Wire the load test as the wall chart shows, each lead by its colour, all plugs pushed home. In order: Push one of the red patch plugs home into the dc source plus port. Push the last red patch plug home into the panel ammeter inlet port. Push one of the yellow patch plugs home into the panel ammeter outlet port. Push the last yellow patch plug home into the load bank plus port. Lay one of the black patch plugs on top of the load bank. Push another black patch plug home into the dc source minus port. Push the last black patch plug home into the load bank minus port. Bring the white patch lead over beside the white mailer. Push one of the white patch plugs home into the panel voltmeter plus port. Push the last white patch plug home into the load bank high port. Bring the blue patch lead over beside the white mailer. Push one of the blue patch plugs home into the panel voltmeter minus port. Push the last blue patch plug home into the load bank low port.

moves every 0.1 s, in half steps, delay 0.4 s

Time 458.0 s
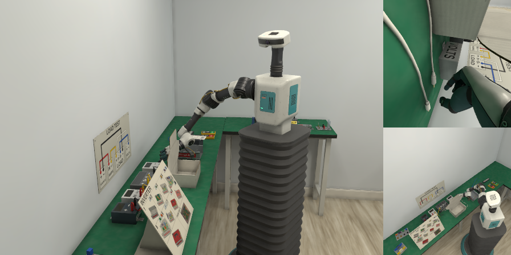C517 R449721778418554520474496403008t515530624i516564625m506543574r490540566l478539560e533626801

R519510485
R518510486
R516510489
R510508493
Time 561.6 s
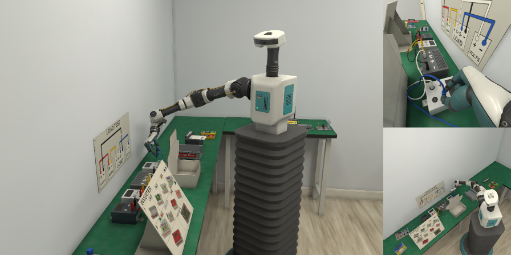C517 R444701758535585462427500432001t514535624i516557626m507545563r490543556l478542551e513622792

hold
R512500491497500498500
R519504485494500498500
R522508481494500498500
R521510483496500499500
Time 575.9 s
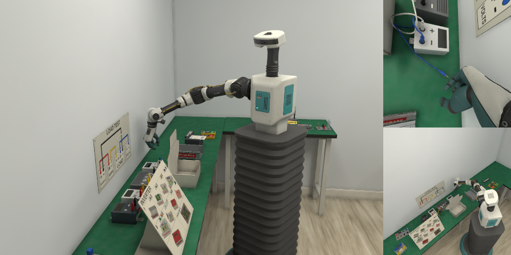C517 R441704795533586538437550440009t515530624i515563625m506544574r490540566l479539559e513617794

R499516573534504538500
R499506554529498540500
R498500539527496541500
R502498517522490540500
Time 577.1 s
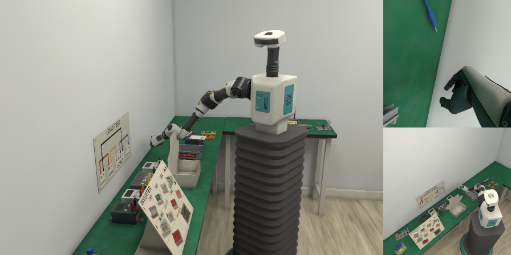C517 R437712823477559577409516461009t515530624i515563625m506544574r490540566l479539559e532628805

R503508421495456514500
R503514421494458508500
R503520424492460501500
R501522427492464494500
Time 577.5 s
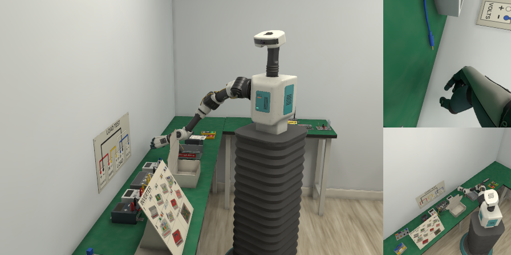C517 R436712811445550567422498438009t515530624i515563625m506544574r490540566l479539559e535629806

R497522435497468488500
R496518444501474486500
R498510463503484490500
R501502483501494496500
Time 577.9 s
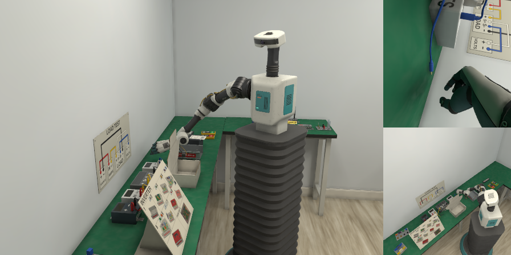C517 R436716795427550546443491418009t515530624i515563625m506544574r490540566l479539559e534632804

hold
hold
hold
hold
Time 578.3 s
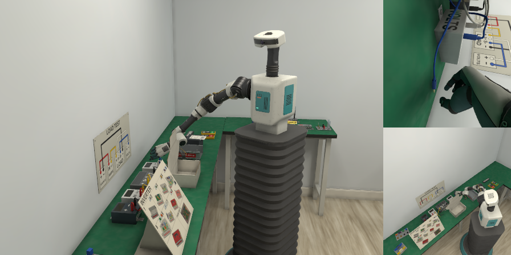C517 R435721785425556535455495411009t515530624i515563625m506544574r490540566l479539559e531633801

R502494494
R500494493
hold
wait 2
R510498490500496500500
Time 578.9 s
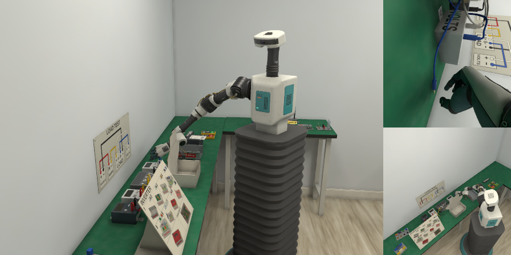C517 R435721785425556534455495411009t515530624i515563625m506544574r490540566l479539559e530633801

R518502483502492501500
R520506480503492502500
R517508481503492502500
R515510481502492501500
R511510483500494500500
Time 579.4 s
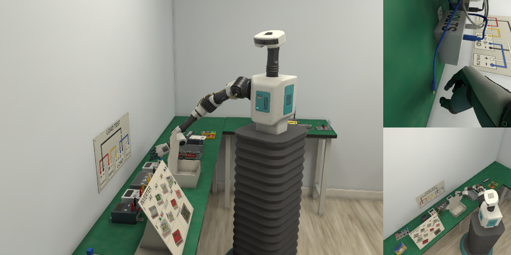C517 R435721784424556533456495410009t515530624i515563625m506544574r490540566l479539559e530633801

R508510486500496500500
R504508488500496500500
R503508490
R503506492
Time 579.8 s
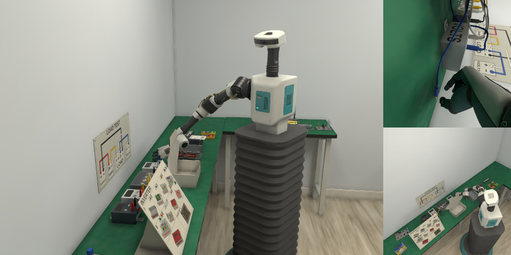C517 R438723781422554530462496408009t515530624i515563625m506544574r490540566l479539559e532635801

R502506494
R500506493
R502506497
R506502502
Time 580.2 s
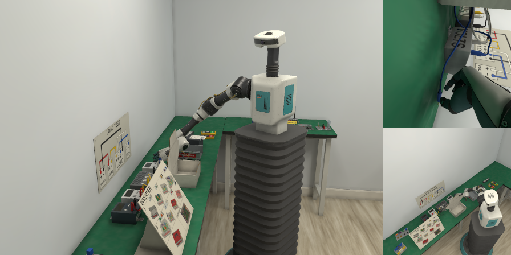C517 R439726779421554528464495407009t515530624i515563625m506544574r490540566l479539559e532637800

R508498506500502500500
R508496506
R504496505501502498500
R496496505
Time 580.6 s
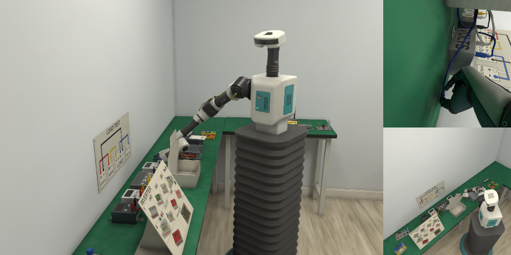C517 R439728778421555528464495407009t515530624i515563625m506544574r490540566l479539559e533640798

R493496502500502500500
R490496500500504500500
R490496497
R488496499
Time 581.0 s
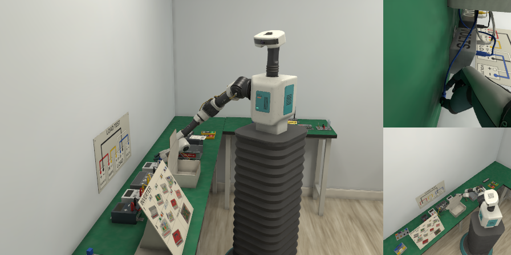C517 R440729780421555528463495407009t515530624i515563625m506544574r490540566l479539559e533639799

R488496499
R491496498
R496496499
hold
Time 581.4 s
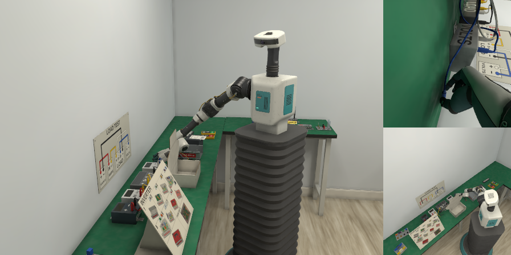C517 R438729781422555530462496408008t515530624i515563625m506544574r490540566l479539559e532640798

Rt501500501
Rt502500501
hold
R501496496500504500500
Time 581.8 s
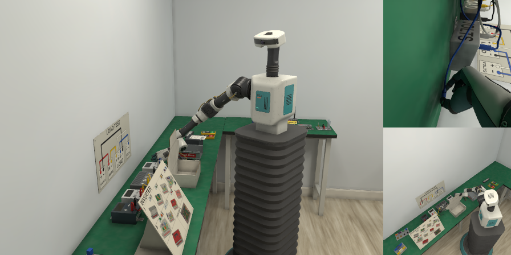C517 R436729781422555530462496408008t514530624i515563625m506544574r490540566l479539559e531641796

R500496497500508500500
R500496497500510500500
R498496496502512501500
R498496496502512501500t502499500
R500496497500512500500
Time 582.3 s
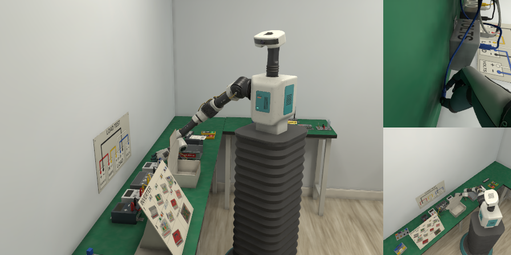C517 R435729781422555531461496408008t515530625i515563625m506544574r490540566l479539559e531641796

hold
R501496498500504500500
hold
Rt502498500
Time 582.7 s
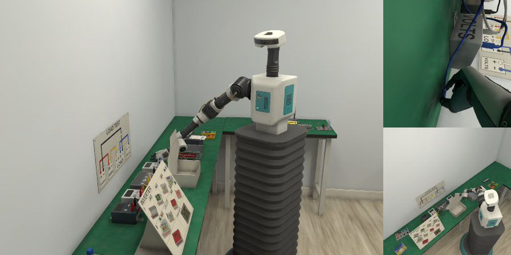C517 R435729782425555538453496412008t515531625i515563625m506544574r490540566l479539559e532642796

hold
R502498497
hold
R502500497t502498500
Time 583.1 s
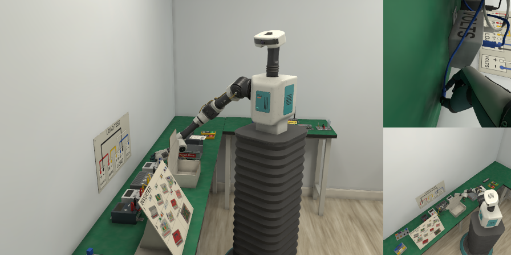C517 R435729782427555540450496413007t515531624i515563625m506544574r490540566l479539559e533643796

hold
Rt502503500i501496500
Rt501503501
Ri500496500
Rt501504500i500495500
R502500497t502506500i501494500
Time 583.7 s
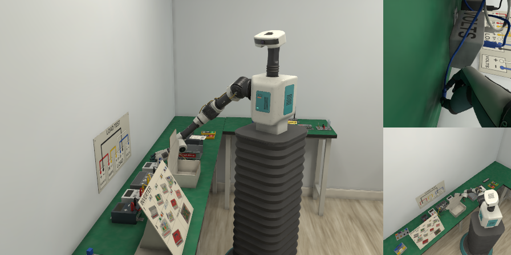C517 R434729782426555540450496413008t514530624i515563625m506544574r490540566l479539559e533643795

Rt502506500i501494500
R504500498500500500500t502502500
Rt502506498i501493498m500500499r500500499
Rt502508497i502490496m500500497r500500497l500500497
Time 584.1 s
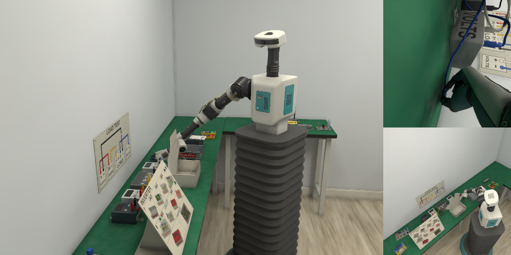C517 R434729782426555540450496413003t514533625i516559626m506544574r490540566l479539559e533643795

R501502498
Rt502509498i502488497m500500497r500500497
Ri502489497m500500497r500500497l501501498
hold
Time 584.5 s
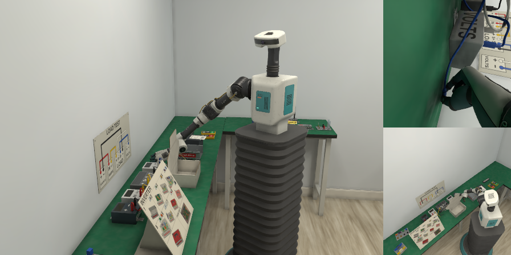C517 R435729782426554539450495413001t514534625i516558627m506544574r490540566l479539559e533644795

Rm500500497r500500497l500501498
hold
Rm500500497r500501497l500500498
R500494500500500500500t503514496i503485495m500500497l500501498
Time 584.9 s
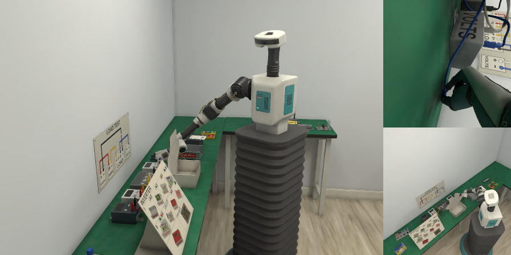C517 R434729782426554539450495413001t514535625i516557627m506544570r490540562l479540556e533644795

R499492504501500498500t503519493i504480492
R494486511t503519493m500501498r499501498l500501498
R492482517t503519493i501479491m500501498
R495486516t505517494
Rt509516494r500501499
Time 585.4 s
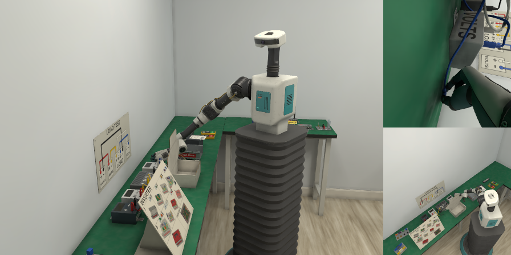C517 R434729782426554539450495413000t514535625i516557626m506544566r490541559l479541553e533644795

Rt511513496i494484493
Rt507510497i492490495m500500499r500501499
R502496497t507511497i492489495
Rt508510497i493489495
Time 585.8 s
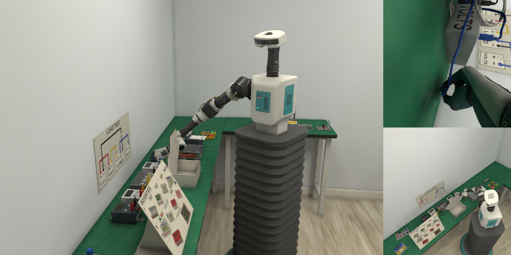C517 R433727785426555539450495413000t509540623i526552626m506545563r490542557l478542551e531641796

Rt508506499i498490497
Rt507507498
R500494500500502500500t505508498i501489496m500500501
R496494505500504500500t502510497i502488496
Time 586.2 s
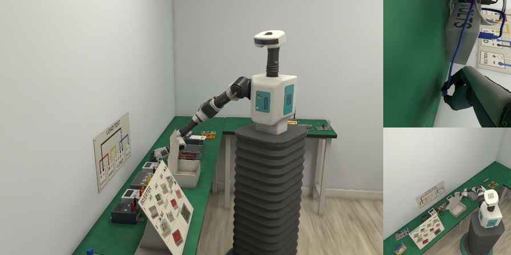C517 R433727785426555540450496413000t508539623i520556626m506545563r490543556l478542551e531641796

R495494506500506500500
R496496505500506500500
R498498506502506501500
R498498503502506501500
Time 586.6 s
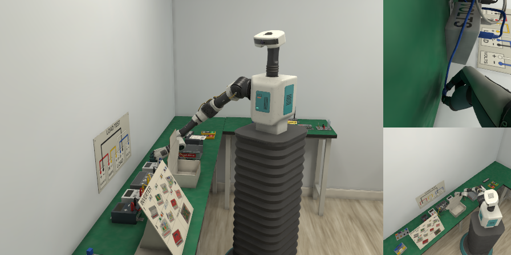C517 R432727785426555540450496414000t511535624i516556626m506545562r490543556l478542551e531641796

R498498503500506500500
R498498503500506500500
R498500503500506500500
R499500502500506500500
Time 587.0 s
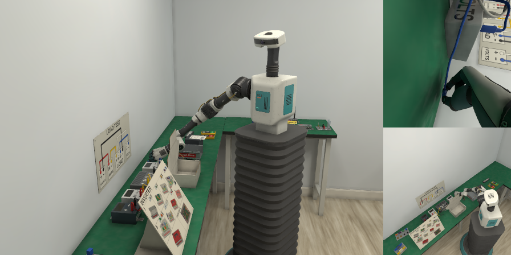C517 R431727787428555543446496416000t511535624i517556626m506545563r490543556l478542551e531641795

R498500499502506501500
R501502498502506501500
R502502497
Rt501508498i501492497r500500501
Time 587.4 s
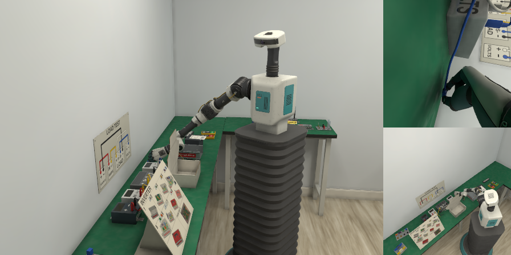C517 R430727789430555545443496418000t511535624i517556626m506545563r490543556l478542551e531643794

Rt500503499i500497499r500500501
Rt500499500i500501500r500500499
Rt501497500i500503500r500500499
Rt501495500i500505500
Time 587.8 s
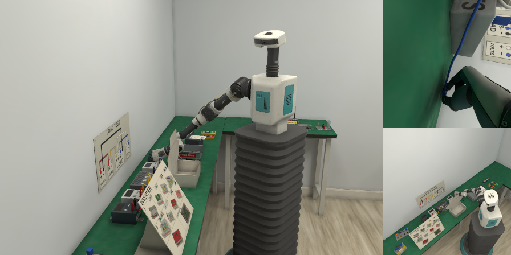C517 R429729789431554549440496420000t511535624i517556626m506545563r490543556l478542551e531645792

Rt503493499i499510499m500499505r500500503l501498502
Rt503496500i498510499m500500505r500499504l500498505
Rt503500500i498506499m500497505r500498507l500499504
Ri499500500m500498504r500500504l500499502
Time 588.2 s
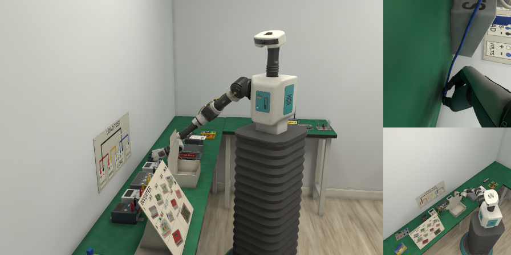C517 R429729789431554549440495420003t510533625i517557626m506545563r490542556l478542551e531645792

Rt502502500i500497500m500500505r500500503l500500502
Rt501501500r500500502
Ri500498500m500501503r500500502
R502494497r500500502l501500502
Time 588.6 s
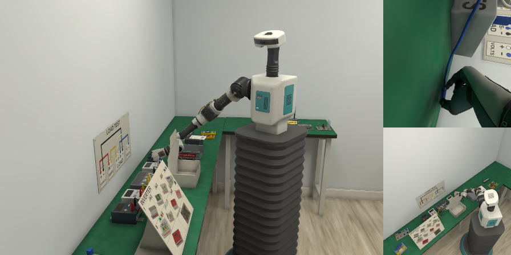C517 R429729789431554548440496420012t513528624i515567625m506544568r490541560l478540555e531645792

hold
Rr500499501
Rr500499501l500500501
R505494494
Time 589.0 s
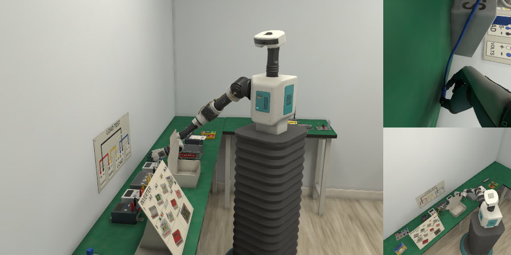C517 R429729789431554548440495420009t514530624i515564625m506543574r490541565l478540557e531645792

R509494492500498500500l500499501
R511494489500496500500
R511494489500494500500
R511494489
R513496490501496498500
R513496490500496500500
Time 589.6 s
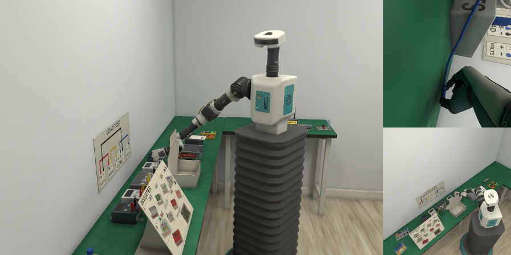C517 R430729789431554548440496420009t515530624i515564625m506543574r490540566l479539559e531645793

R513494490500496500500
R516494492
R516494495500498500500
R516496499500500500500
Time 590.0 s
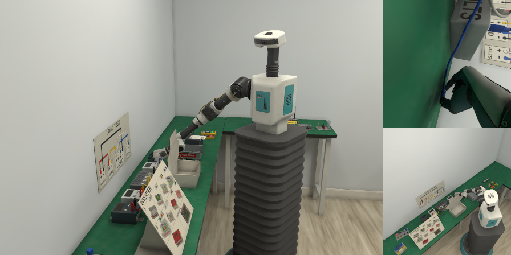C517 R432729787430554546443496418009t515530624i515564625m506543574r490540566l479539560e532644794

R513496503
R510496503500504500500
R508494503500504500500
R503496502500504500500
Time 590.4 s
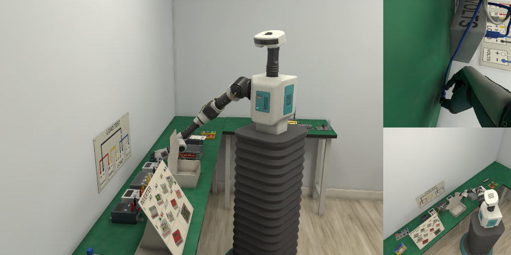C517 R434729786429555544445496417009t515530624i515564625m506543574r490540566l479539560e533643796

R496494502500504500500
R492496501500506500500
R490494500
R488496499
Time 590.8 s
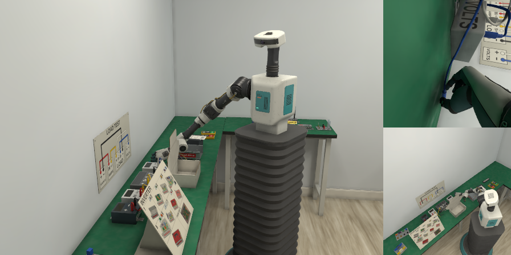C517 R436729788430555546443495418009t515530624i515564625m506543574r490540566l479539560e535643797

R488494499502502501500
R488494499
R488496499501502498500
R491496498
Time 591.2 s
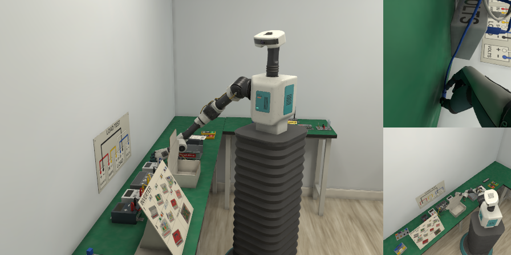C517 R434729789431555548441495420009t514530624i515564625m506543574r490540566l479539560e534644796

R497494498500502500500
R502494497
hold
hold
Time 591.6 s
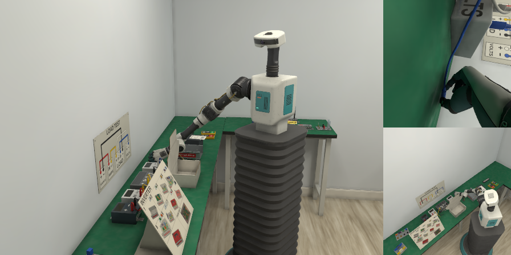C517 R432729790432554549440496420009t514530624i515564625m506543574r490540566l479539560e532645794

hold
hold
hold
hold
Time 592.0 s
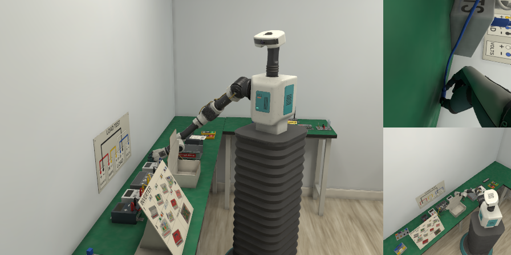C517 R431729790432555549439496421009t514530624i515564625m506543574r490540566l479539560e532645793

hold
hold
Rt501501500
hold
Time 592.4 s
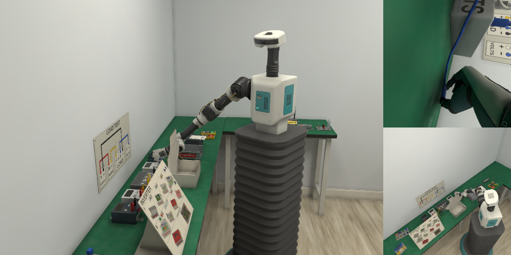C517 R431729790432555549439496421009t514530624i515564625m506543574r490540566l479539560e532645793

hold
hold
hold
hold
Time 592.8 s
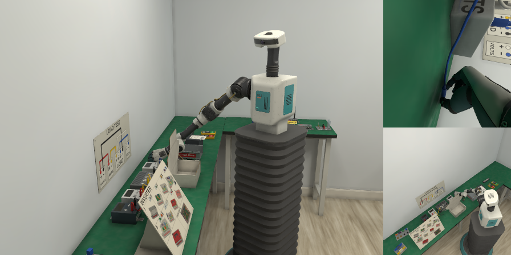C517 R431729790432555549439496421009t514530624i515564625m506543574r490540566l479539560e532645793

hold
Rt502500500
hold
R506496495500498500500
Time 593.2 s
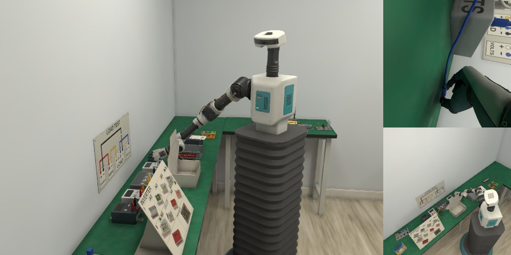C517 R431729790432555549439496421008t515530624i515564625m506543574r490540566l479539560e532645793

R510496493500496500500
R512496491500494500500
R510494490
R507494488500496500500
R501494486500496500500
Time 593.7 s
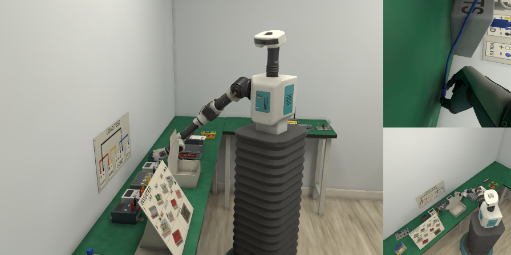C517 R431729790432555549440496420008t515530624i515564625m506543574r490540566l479539560e532645793

R497496485500494500500
R494496485
R494496488500496500500
R494496488500494500500
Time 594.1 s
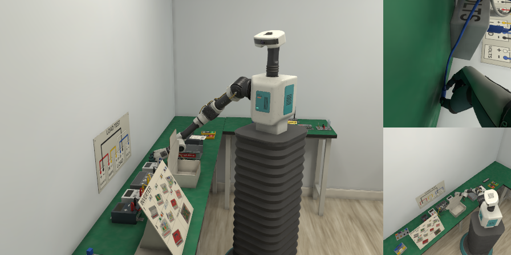C517 R433729788430555546443496418009t515530624i515564625m506543574r490540566l479539560e533644795

R494494488500494500500
R496494489500494500500
R496496489500494500500
R495496491t502502500
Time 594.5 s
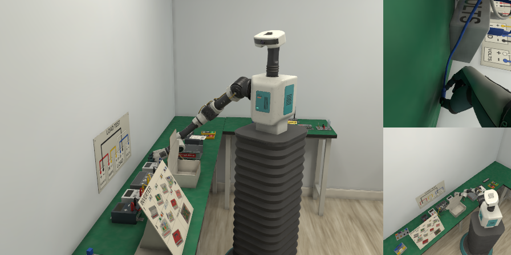C517 R431729786428554544445496416009t515529624i515564625m506543574r490540566l479539560e531644794

R496496489500496500500
R496496489500494500500
R494494488500494500500
R493494487500494500500
